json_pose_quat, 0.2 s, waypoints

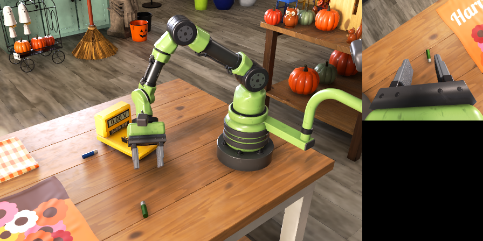R 358 -6 127, 34 59 -73, 90 -43 7, 51. Camera 790 691 737, -53 -68 -51, -79 61 -1
{"arm": {"position": [0.358, -0.006, 0.127], "rotation": [0.167, -0.781, -0.506, -0.325], "gripper": 0.051}}

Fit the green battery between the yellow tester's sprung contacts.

{"arm": {"position": [0.383, 0.003, 0.084], "rotation": [0.191, -0.782, -0.505, -0.312], "gripper": 0.042}}
